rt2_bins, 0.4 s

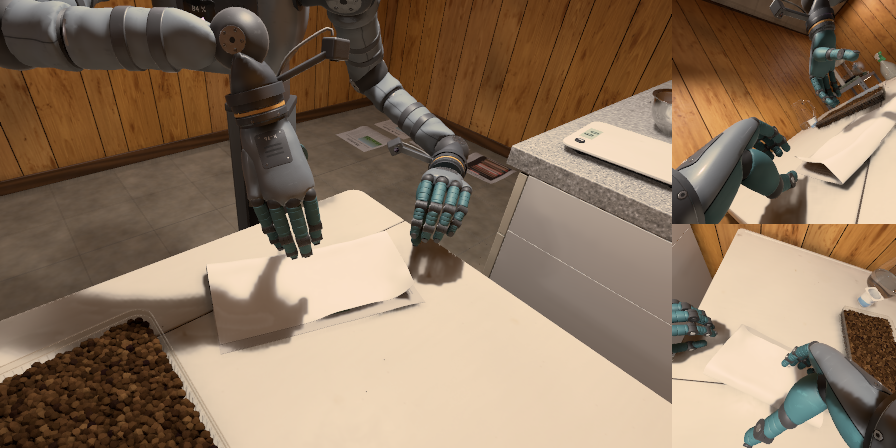R 323 172 871, -40 8 -91, 84 42 -33, 96, tips 32 -23 118, 20 89 126, 4 101 127, -12 102 122, -25 92 107. L 262 339 813, 75 -21 -63, -63 7 -78, 30, tips 15 -24 124, 21 -69 126, 4 -69 125, -12 -70 122, -28 -72 109. Camera 771 253 1192, -80 -6 -60, -12 99 6

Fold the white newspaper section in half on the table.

0 128 137 118 137 111 145 0 132 127 127 128 128 128 128 130 127 128 130 128 127 130 127 104 131 149 142 169 110 42 128 146 128 128 110 127 128 110 128 128 111 128 128 114 126
